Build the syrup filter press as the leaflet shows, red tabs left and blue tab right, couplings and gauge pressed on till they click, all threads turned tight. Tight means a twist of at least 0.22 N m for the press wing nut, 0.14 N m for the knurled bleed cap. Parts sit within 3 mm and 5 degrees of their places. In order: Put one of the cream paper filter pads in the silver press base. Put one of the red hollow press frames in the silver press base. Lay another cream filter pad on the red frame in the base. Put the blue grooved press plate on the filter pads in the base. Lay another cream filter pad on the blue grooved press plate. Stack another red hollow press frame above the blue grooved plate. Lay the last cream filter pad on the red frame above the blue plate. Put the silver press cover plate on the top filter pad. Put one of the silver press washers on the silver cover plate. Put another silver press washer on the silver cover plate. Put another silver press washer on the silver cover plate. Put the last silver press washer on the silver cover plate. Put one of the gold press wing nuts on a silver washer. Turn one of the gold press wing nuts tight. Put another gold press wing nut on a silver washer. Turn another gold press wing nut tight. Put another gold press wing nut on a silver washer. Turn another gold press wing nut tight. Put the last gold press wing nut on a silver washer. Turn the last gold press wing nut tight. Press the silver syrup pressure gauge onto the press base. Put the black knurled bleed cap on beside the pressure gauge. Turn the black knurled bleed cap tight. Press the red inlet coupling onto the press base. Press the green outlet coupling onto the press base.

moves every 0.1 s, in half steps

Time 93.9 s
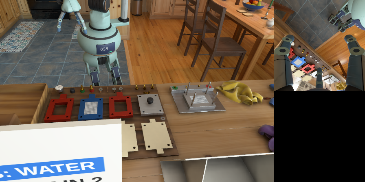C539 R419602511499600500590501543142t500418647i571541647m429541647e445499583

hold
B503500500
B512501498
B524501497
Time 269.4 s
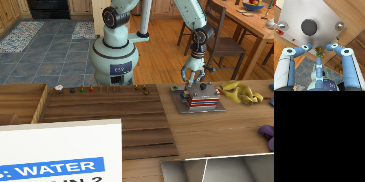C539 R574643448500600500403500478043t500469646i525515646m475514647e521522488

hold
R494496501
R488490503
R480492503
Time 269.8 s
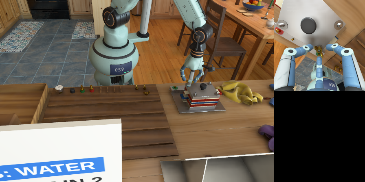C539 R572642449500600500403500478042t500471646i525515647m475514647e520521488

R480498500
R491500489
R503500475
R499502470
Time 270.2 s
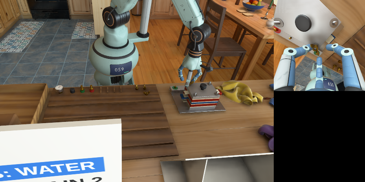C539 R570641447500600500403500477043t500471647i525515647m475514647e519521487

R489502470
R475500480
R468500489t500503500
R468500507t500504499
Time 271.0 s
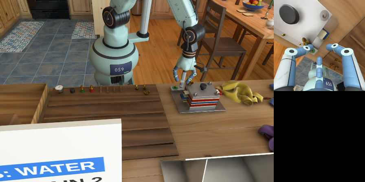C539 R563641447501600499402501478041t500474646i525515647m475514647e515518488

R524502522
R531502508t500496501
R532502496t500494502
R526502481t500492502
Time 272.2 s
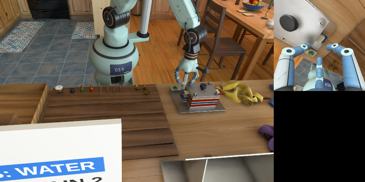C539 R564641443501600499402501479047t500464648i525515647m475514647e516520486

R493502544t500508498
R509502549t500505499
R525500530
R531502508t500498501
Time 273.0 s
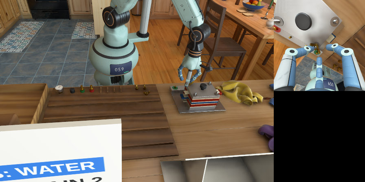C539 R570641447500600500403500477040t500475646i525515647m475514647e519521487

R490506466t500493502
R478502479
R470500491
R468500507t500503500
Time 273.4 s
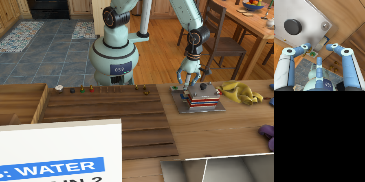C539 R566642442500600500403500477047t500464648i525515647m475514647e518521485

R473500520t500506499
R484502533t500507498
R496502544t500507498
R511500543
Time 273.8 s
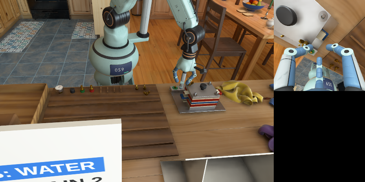C539 R563642447500600500402500479041t500473646i525515647m475514647e516519488

R525500527
R531502508
R533502494t500495501
R528502481t500494502
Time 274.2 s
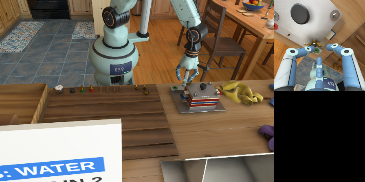C539 R568642450500600500403500478037t500478644i525515647m475514647e518520489

R519502470t500491503
R504504464t500491503
R492504467
R478502479
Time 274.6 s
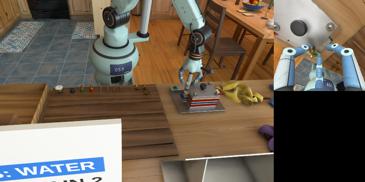C539 R569642443500600500403500477045t500466648i525515647m475514647e519522486

R469500492
R468500507t500504499
R472500519t500506499
R484500533t500508499
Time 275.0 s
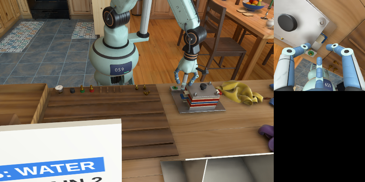C539 R564642443501600499402501479046t500465648i525515647m475514647e516520486

R496502544t500508498
R511500543t500503499
R526500526
R534502507t500497501
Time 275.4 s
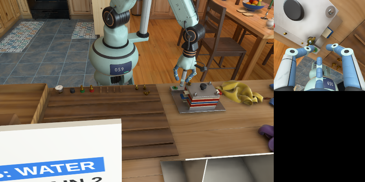C539 R565642450500600500402500478038t500477645i525515647m475514647e517519489

R533502494t500494502
R527502483t500492503
R523500472t500488504
R520496475t500486504
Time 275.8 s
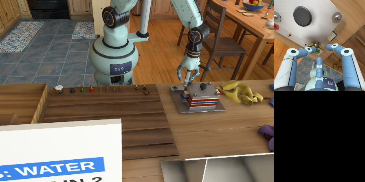C539 R569642450499600501403499477036t500481644i525515647m475514647e519521488

R520490482497496498500t500484505
R513482492498462499500t500488503
R508468496498424499500t500491502
R507476500498404499500t500497500
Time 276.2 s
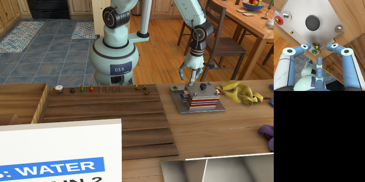C539 R571638447500600500414500449047t500464648i525515647m475515647e519520489

R508492503500400497500t500505499
R510500503500400500500t500507498
R512500501500408500500t500507499
R509500501500444500500
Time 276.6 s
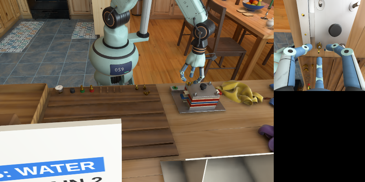C539 R573637448500600500470500405043t500469647i525515647m475515647e519520489

hold
R500500500
hold
R500500500500494500500
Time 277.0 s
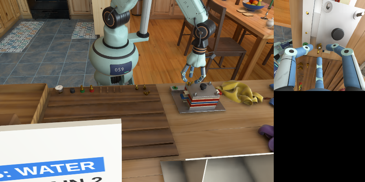C539 R574637448500600500479500402042t500471647i525515647m475515647e520520489

R500500500500458500500
R500500500500420500500
R500500500500404500500
R500500500501400498500
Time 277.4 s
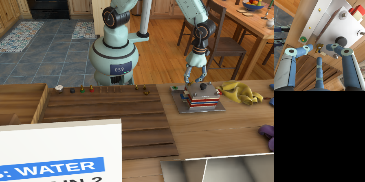C539 R574637448500600500528500404042t500471647i525515647m475515647e520520489

R500500500501402498500
R500500500500402500500
R500500500500400500500
R500500500500400500500
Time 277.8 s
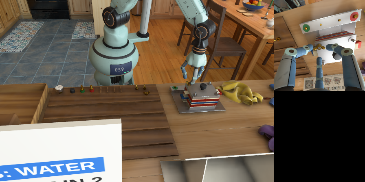C539 R574637448500600500586500450042t500471647i525515647m475515647e520520489

R500500500498402499500
R500500500498408499500
R500500500500442500500
hold
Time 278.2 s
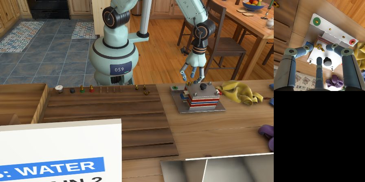C539 R574637448500600500600500509042t500471647i525515647m475515647e519520489

hold
hold
R500504500500474500500
R500508500500448500500
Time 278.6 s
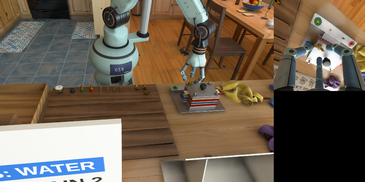C539 R574637448500600500598500518042t500471647i525515647m475515647e520520489

R500508500500442500500
R500510500500446500500
R500522500500466500500
R500532500
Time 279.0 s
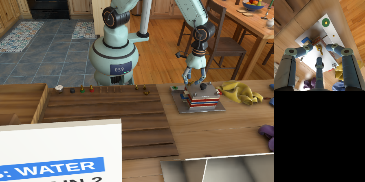C539 R574640448500600500585500552042t500471647i525515647m475515647e521522488

R500524500500498500500
hold
hold
Rt500506499i496497500m504498500
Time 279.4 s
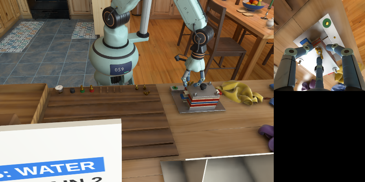C539 R574643448500600500585500553041t500471647i525515647m476514646e522523487

hold
Rt500506500i496497500
Rt500505500i495497500m504497500
Rt500504500m504497500
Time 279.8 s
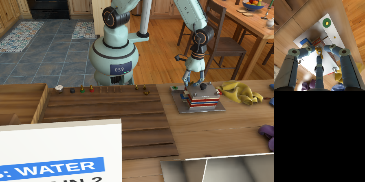C539 R574643448500600500585500553028t500479647i520511647m480511647e522523487

Rt500505500i495497500m504497500
Rt500505500i495497500m504498500
Rt500505500i495497500m504498500
Rt500501500i495497500m504498500
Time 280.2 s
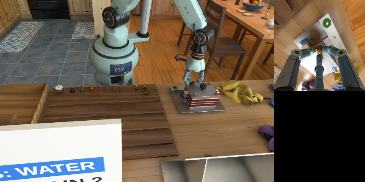C539 R574643448500600500585500553018t500484647i514508647m485509647e522523487

Rt500499500i495497500m505498500
Ri499500500m505497500
Ri500500499m505497500
Rm506497499
Rm507497499
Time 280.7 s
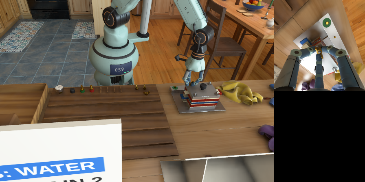C539 R574643448500600500585500553016t500483647i515508647m488506648e522523487

Rt500505498i492496497m508496496
Rt500510495i486492493m514493491
R499502502500506500500t500514493i481490489m519490487
R499500502500542500500t500512494
R497500500500578500500i483490490m518491489
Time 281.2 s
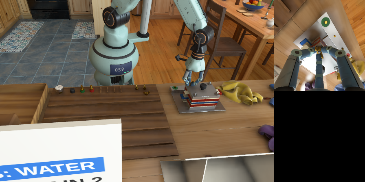C539 R574644448500600500591500542011t500485646i512507646m490506647e522523487

R496500502500596500500m516490489
R498500503500600500500
R498500503502600501500
R499500504502600501500
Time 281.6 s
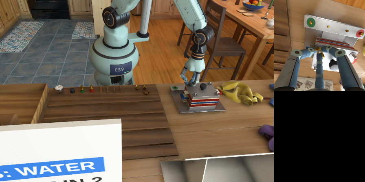C539 R574644447500600500596500470011t500485646i514506647m491506646e522523487

R501500506500600500500i481492489m514489491
R501498506500600500500
R503498507500602500500i479494489m512489492
R507500507500602500500i477495489m510491493
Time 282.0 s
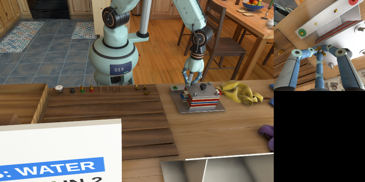C539 R573644447500600500551500414011t500486645i517505647m493504645e522523487

R508500506500602500500i478492489m513492491
R509498504500596500500
R510498503500562500500
hold
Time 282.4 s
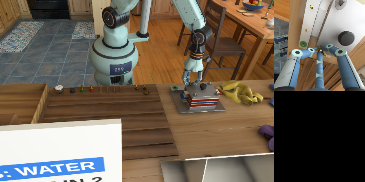C539 R572644448500600500492500400010t500487645i518505648m494505645e521523487

hold
hold
hold
R513498499500470500500t500508496i482494491m510493493
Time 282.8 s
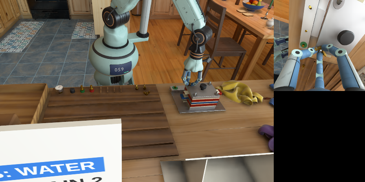C539 R572644448500600500491500400010t500487645i518505648m494505645e521523487

R513498499501434498500t500503499i493497498m504498498
R510500500501420498500t500499500i502499500m501501500
R507498500498424499500t500497500i505499500m501503499
R506494502500452500500t500496500i507500500m500504499
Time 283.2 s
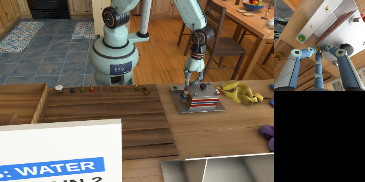C539 R573643448500600500543500410015t500484646i517506647m488504647e522523487

R504486501500482500500t500490500i507505500m492509499
R503470500t500492501i503506500m491509499
R500456500m491510499
R492456501501496498500m494507499
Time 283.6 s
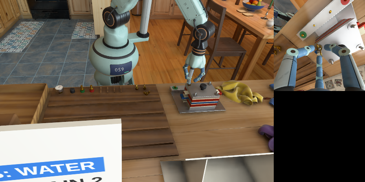C539 R574638448500600500550500413033t500476646i522511647m479513646e520520489

R482464502500492500500i499501499m499501500
R459482502500484500500m501498501
R435500505500474500500m502497501
R412516506500464500500
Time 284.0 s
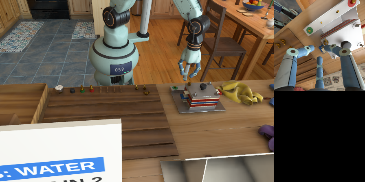C539 R565633449500600500560499420034t500475647i521512646m478514646e513515492

R398530508500458500500
R395544509500458500500
R400554509500460503500
R403560509500460503500
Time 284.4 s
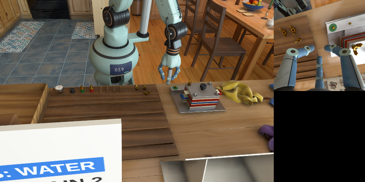C539 R542642451500600500582500443033t500475647i521512646m478513647e505512491

R408560508499460502500
R417554507499464502500
R432544505500472500500
R452534505500480500500
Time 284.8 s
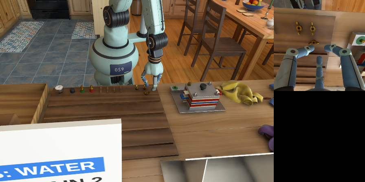C539 R524654452501600500594500467033t500475647i521512646m478513647e502514485

R470524503499488502500
R486512502
hold
R500500500
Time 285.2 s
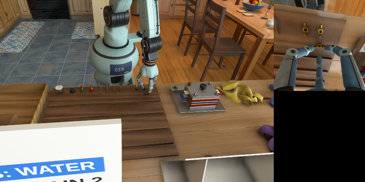C539 R520658453500600500596500472033t500475647i521512646m478513647e502515483

hold
R500504500
R500520500
R500536500
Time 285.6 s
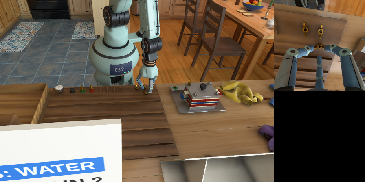C539 R520659453500600500596500472033t500475647i521512646m478513647e502517482

R500540500
R500534500
R500518500
hold
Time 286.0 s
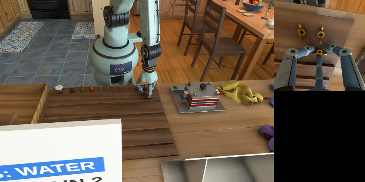C539 R520666453500600500596500471033t500475647i521512646m479512646e505521477

hold
hold
Rt500505500i496498500m504498500
hold
Rt500505500i496498500m504498500
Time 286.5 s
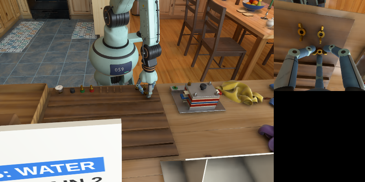C539 R520666453500600500596500472026t500480647i518510646m481511647e505521477

Rt500505500i496498500m504497500
Rt500505500i496498500m504497500
Rt500505500i496498500m504497500
Rt500505500i496498500m505498500
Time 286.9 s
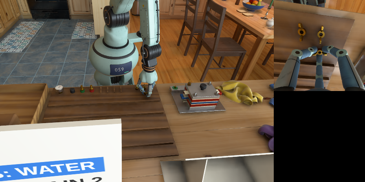C539 R520666453500600500596500472016t500485647i515508647m485508647e505521477

Rt500505500i496498500m505498500
Rt500500499i495497500m500500499
R502502501t500499499i495497499m500500499
Rt500505498i496498497m506497497
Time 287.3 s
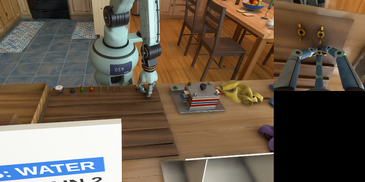C539 R521666453500600500596500472015t500485647i512506647m485508647e505521477

Rt500509497i493497496m511494495
Rt500512496i490495494m515492493
Rt500510496i489494494
R500490500
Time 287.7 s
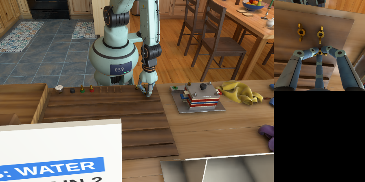C539 R521666453500600500596500472011t500489647i512507647m487508647e505521477

R500472500t500508496i488494494
R510452497500496500500
R527438493500488500500
R554432487500478500500
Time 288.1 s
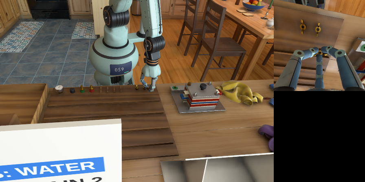C539 R525655452500600499597500478011t500489647i512507647m487508647e503515483

R578434480500468500500
R594438476502460501500
R599440475503458500500
R599442475501458498500
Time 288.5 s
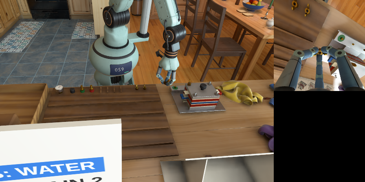C539 R545641446499600500600501507011t500489647i512507647m487508647e506513489

R597446474501458498500
R603456473501456498500
R609474472498454499500
R613486470498452499500
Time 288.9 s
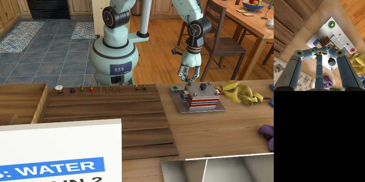C539 R568633440499600500591501541011t500489647i512507647m487508647e514518488

R613494470501452498500
R613500470500452497500
R613502470500452497500
R603506473500456497500
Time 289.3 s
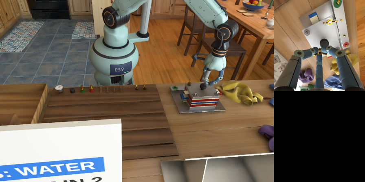C539 R593632434499600501571500571011t500489647i512507647m487508647e529532483

R590514478500462497500
R560522484498474499500
R531530491498488499500i488495494
R511524495500496497500
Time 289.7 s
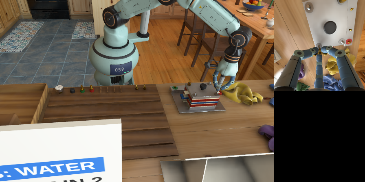C539 R604638431499600501558500581011t500489647i512507647m487508647e538545480

R503512500
R500502500498500499500
hold
hold
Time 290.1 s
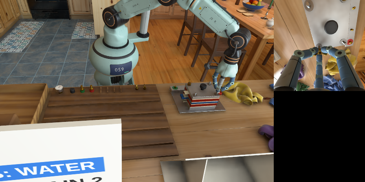C539 R604638431500600500558500581011t500489647i512507647m487508647e538546479

R497504498
R493510495
R495512497
R498510499
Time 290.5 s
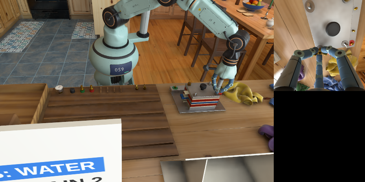C539 R603640430500600500558500581011t500489647i512507647m487508647e538546479

R500506500
hold
hold
R500506500
R502512501500506500500
